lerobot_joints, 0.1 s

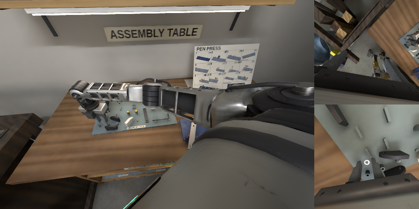R joints 63 1 -69 52 -124 88 91, 529 -11 871, 0 0 -100, -70 -71 0, 28. L joints -26 134 36 81 128 -97 17, 437 362 1250, 0 0 -100, 0 -100 0, 110. Torso joints 474. Base. Head -38 48. Camera 102 -49 1345, 53 -41 -74, -62 -79 0
{"right_j1.pos": 63.0, "right_j2.pos": 1.0, "right_j3.pos": -68.6, "right_j4.pos": 52.3, "right_j5.pos": -123.7, "right_j6.pos": 88.3, "right_j7.pos": 91.4, "right_grip.pos": 25, "left_j1.pos": -26.5, "left_j2.pos": 133.6, "left_j3.pos": 36.3, "left_j4.pos": 80.8, "left_j5.pos": 127.6, "left_j6.pos": -97.0, "left_j7.pos": 16.9, "left_grip.pos": 100, "t1.pos": 473.6, "forward.pos": 0.0, "left.pos": 0.0, "turn_left.pos": 0.0, "pan.pos": -38.1, "tilt.pos": 48.0}

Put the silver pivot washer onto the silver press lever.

{"right_j1.pos": 62.9, "right_j2.pos": 0.9, "right_j3.pos": -68.7, "right_j4.pos": 52.0, "right_j5.pos": -123.8, "right_j6.pos": 88.1, "right_j7.pos": 91.2, "right_grip.pos": 23, "left_j1.pos": -26.6, "left_j2.pos": 133.7, "left_j3.pos": 36.3, "left_j4.pos": 80.7, "left_j5.pos": 127.6, "left_j6.pos": -97.0, "left_j7.pos": 16.8, "left_grip.pos": 100, "t1.pos": 473.6, "forward.pos": 0.0, "left.pos": -0.1, "turn_left.pos": 0.0, "pan.pos": -38.1, "tilt.pos": 48.0}
